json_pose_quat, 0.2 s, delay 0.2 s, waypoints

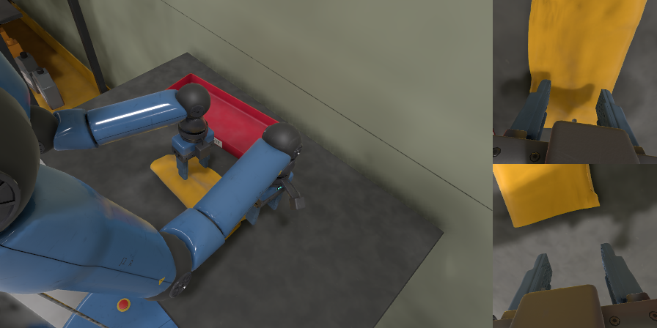R 464 -110 90, -13 -1 -99, 99 9 -13, 60. L 409 106 69, -8 0 -100, -99 -10 8, 56. Base. Camera 140 -422 821, 40 48 -78, 79 -61 4
{"right": {"position": [0.464, -0.110, 0.090], "rotation": [0.045, -0.673, -0.737, 0.046], "gripper": 0.060}, "left": {"position": [0.409, 0.106, 0.069], "rotation": [0.028, 0.741, -0.670, -0.030], "gripper": 0.056}, "base": [0.000, 0.000, 0.000]}

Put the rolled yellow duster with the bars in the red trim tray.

{"right": {"position": [0.450, -0.158, 0.098], "rotation": [0.021, -0.674, -0.738, 0.025]}, "left": {"position": [0.385, 0.077, 0.071], "rotation": [0.007, 0.741, -0.671, -0.006], "gripper": 0.092}}
